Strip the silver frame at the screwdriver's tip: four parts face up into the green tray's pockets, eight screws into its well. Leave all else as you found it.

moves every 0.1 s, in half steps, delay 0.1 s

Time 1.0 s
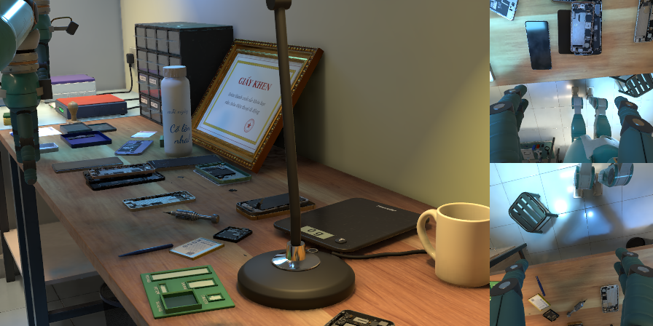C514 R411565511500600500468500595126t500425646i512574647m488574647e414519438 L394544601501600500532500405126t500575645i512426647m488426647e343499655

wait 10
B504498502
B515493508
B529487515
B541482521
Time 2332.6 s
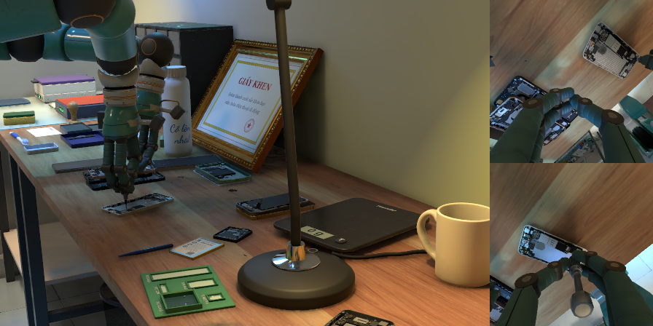C514 R442585547500600500470500404004t500490645i512509646m488513645e446499478 L443583586480595477467471410000t500506645i512496646m488497646e382523619

hold
R500504500t500516492m500482492
Rt500518491i500492497m500480491
Rt500520490i500490496m500479490
Rt500521489m500478490
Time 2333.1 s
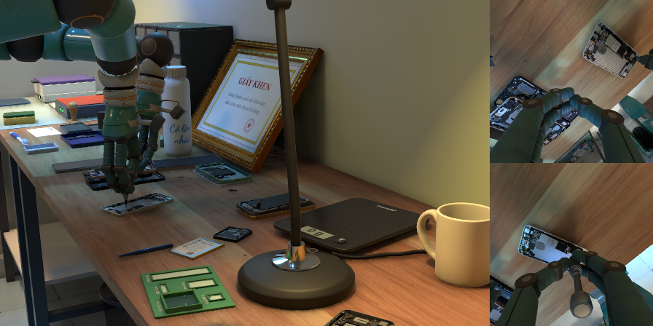C514 R442585547500600500470500404003t500490645i512509646m488513645e446499478 L442583586480595477467471410000t500506645i512496646m488497646e382523619

hold
hold
hold
hold
hold
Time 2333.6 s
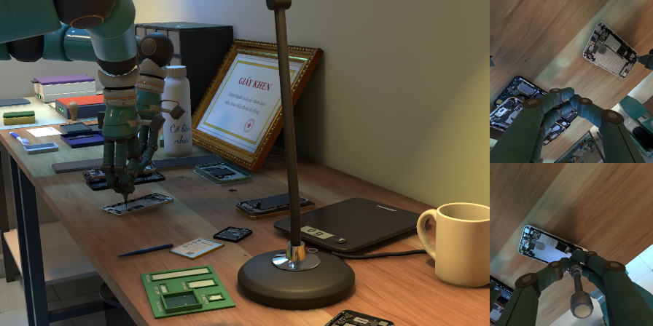C514 R442585547500600500470500404003t500491645i512509646m488513645e446499478 L442583586480595477467471410000t500506645i512496646m488497646e382523619

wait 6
R500502500
R500500500
R500498500
R500496500t500518490i500492496m500480490
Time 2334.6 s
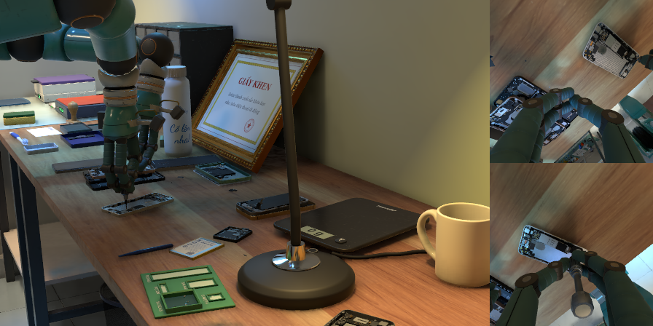C514 R442585547500600500471500404003t500491645i512509646m488513645e446499478 L443583586480595477467471410000t500506645i512496646m488497646e382523619

R500492500t500514493i500495498m500483492
R498490500
R500490500500508500500
R500492500500542500500e497484505
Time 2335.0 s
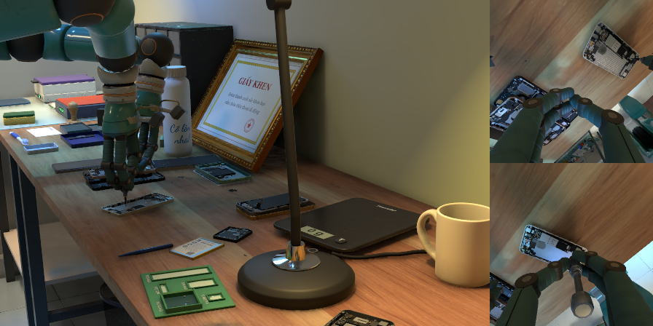C514 R442583547500600500469500405004t500490645i512509646m488513645e446498477 L443583586480595477467471410000t500506645i512496646m488497646e382523619

R502496498500580500500
R500498498500598500500
R499500496500602500500t500516492i500493497m500481492e500492500
R499500496500604500500t500519490i500491496m500479490
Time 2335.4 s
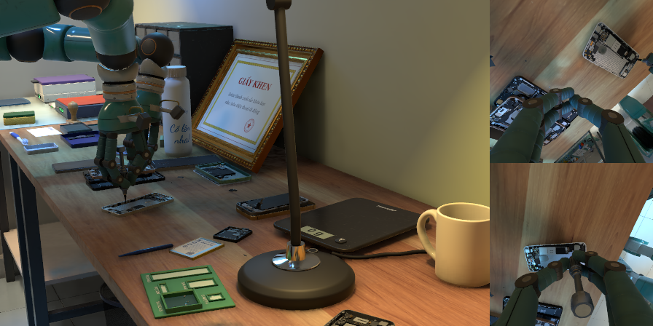C514 R442583546500600500417499444004t500490645i512509646m488513645e445496478 L443583586480595477467471410000t500506645i512496646m488497646e382523619

R500500498500604500500t500521489i500489495m500478489e494486503
R498502498500602500500
R498500498500602500500e496488503
R498500498502604500500
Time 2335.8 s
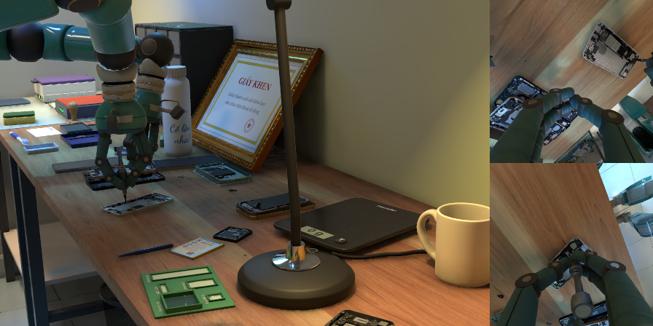C514 R442583546500600499400500507003t500491645i512509646m488513645e444494478 L443583586480595477467471410000t500506645i512496646m488497646e382523619

R498498500502604500500e495484505
R496500501500604500500
R496500501500602500500
R496500501500602500500e495486507
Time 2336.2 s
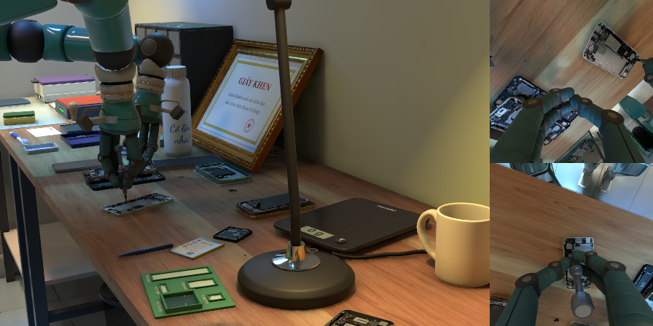C514 R441583546500600500440500580003t500491645i512509646m488513645e443491479 L442583586480595477467471410000t500506645i512496646m488497646e382523619

R498498502500604500500
R498498502502604500500e492482513
R498502502502596500500
R498500502500560500500
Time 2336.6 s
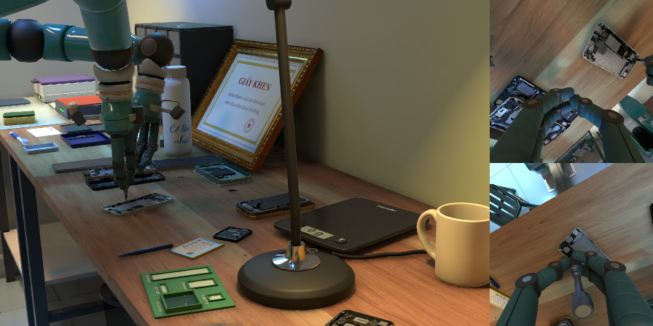C514 R441583546500600500502500600003t500491645i512509646m488513645e442488481 L442583586480595477467471410000t500506645i512496646m488497646e382523619

R500500500500522502500
Rt500518491i500492497m500479491
R500500500500500500500t500514493i500495498m500483492
hold
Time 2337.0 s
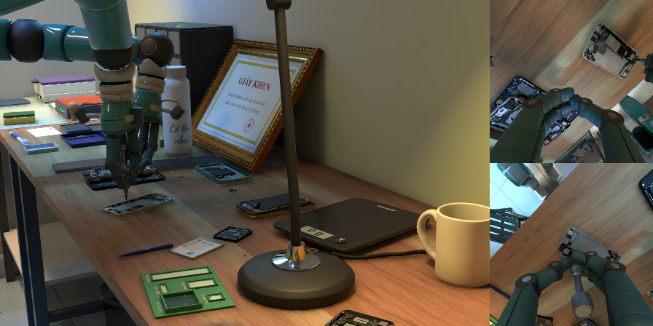C514 R441583546500600500520500598003t500491645i512509646m488513646e442487481 L443583586480595477467471410000t500506645i512496646m488497646e382523619

hold
hold
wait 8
R500500500500544500500
R500500502502588500500e493484507
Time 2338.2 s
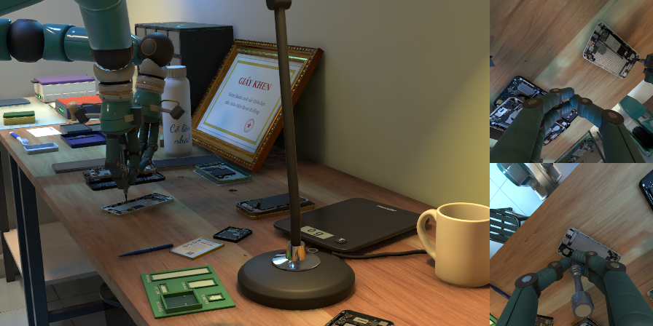C514 R440583546500600500531501595004t500490645i512509646m488513645e442487482 L443583586480595477467471410000t500506645i512496646m488497646e382523619

R499498504502606500500t500515493i500494498m500482492
R499498504500606500500t500517491i500492496m500480491e490482516
R501500504500606500500t500520490i500490496m500478490
R503498504502608500500t500521489i500489495m500478489e488480516
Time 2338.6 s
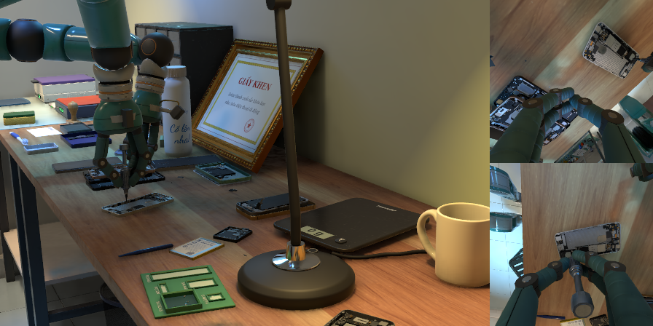C514 R440583547500600499589500545003t500491645i512509646m488513645e440483485 L443583586480595477467471410000t500506645i512496646m488497646e382523619

R503500504502608500500
R503498504502608500500e486478516
R502500502502606502500
R504498501502606500500e495494507
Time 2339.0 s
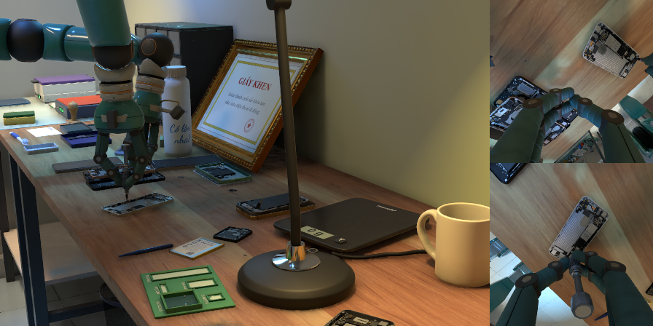C514 R441583548500600500595500469003t500491645i512509646m488513645e437479488 L443583586480595477467471410000t500506645i512496646m488497646e382523619

R504500499500606500500
R502500500500600500500
R500502500502564500500
R498508498500524500500
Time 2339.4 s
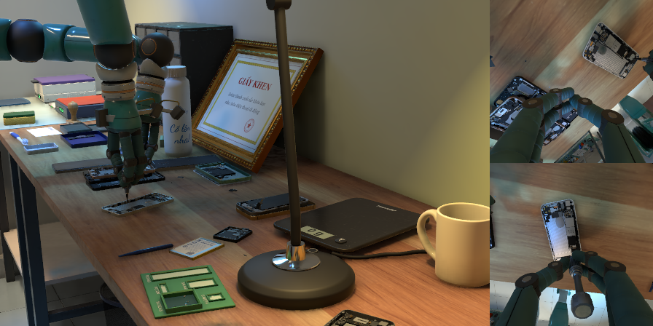C514 R441583548500600500555500417003t500491645i512509646m488513645e436478489 L443583586480595477467471410000t500506645i512496646m488497646e382523619

R498510498t500518491i500491497m500479491
R500510498t500514493i500495498m500482492
R500508498
R500506500
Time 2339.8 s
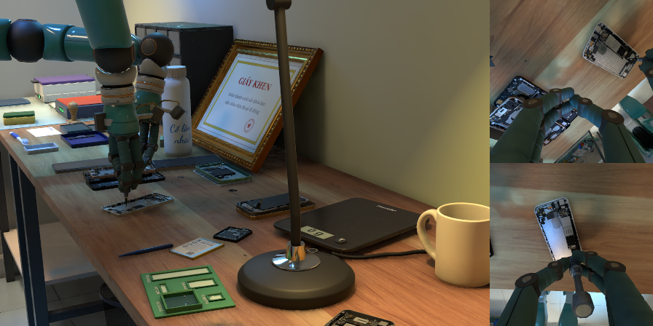C514 R441585547500600500554500416004t500490645i512509646m488513646e437479490 L443583586480595477467471410000t500506645i512496646m488497646e382523619

R500504500
R500502500
hold
hold
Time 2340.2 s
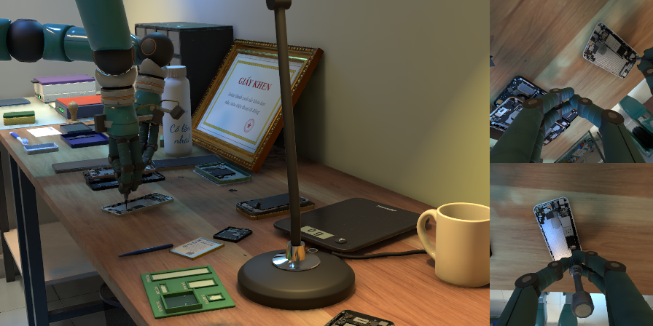C514 R441585547500600500554500416004t500491645i512509646m488513646e437479490 L442583586480595477467471410000t500506645i512496646m488497646e382523619

Rt500516492i500493497m500481491
Rt500518490i500491496m500479490
Rt500521489i500489495m500478489
hold
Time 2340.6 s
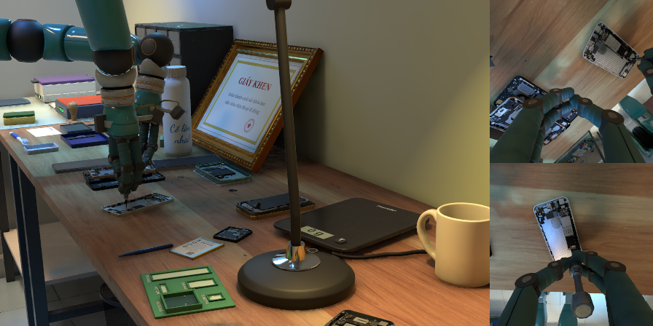C514 R441585547500600500554500416003t500491645i512509646m488513645e437479490 L442583586480595477467471410000t500506645i512496646m488497646e382523619

R500502500t500518490i500491496m500479490
Rt500516492i500493497m500481491
Rt500518491i500492497m500480491
Rt500520490i500490496m500478490
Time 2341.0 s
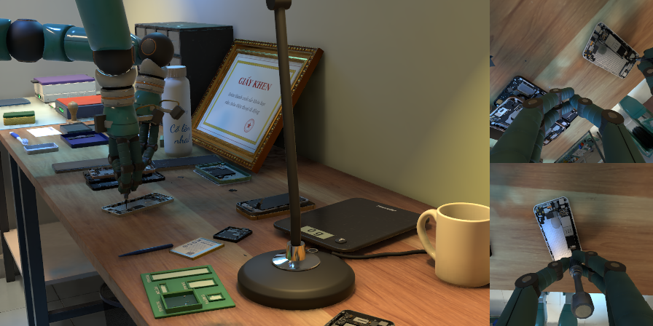C514 R441585547500600500554500416003t500491645i512509646m488513645e437479490 L442583586480595477467471410000t500506645i512496646m488497646e382523619

Rt500520489m500478489
hold
R500502500500480500500e502502498
R498502500500450500500
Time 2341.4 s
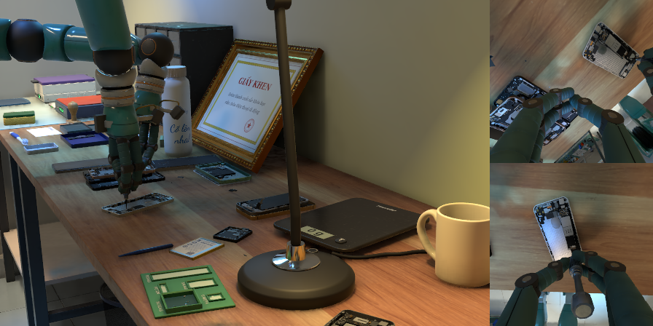C514 R441585547500600500559500419003t500491645i512509646m488513645e437479490 L442583586480595477467471410000t500506645i512496646m488497646e382523619

R498502500500424500500e509514492
R498504500500408500500
R498504500498400500500
R498504498498398500500e512520486
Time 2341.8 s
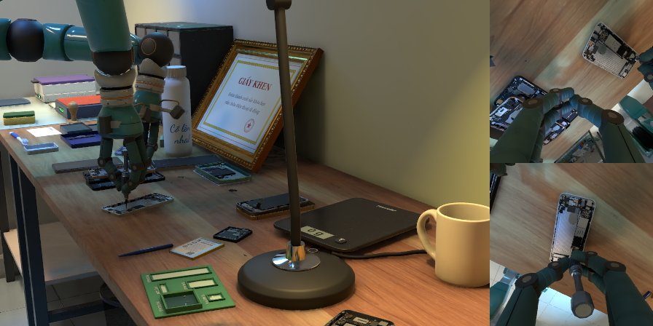C514 R440585548500600500595500469003t500491645i512509646m488513645e439483487 L442583586480595477467471410000t500506645i512496646m488497646e382523619

R500504498500398500500
R499504496500396500500e510518486
R499504496498396500500
R499504496498398500500
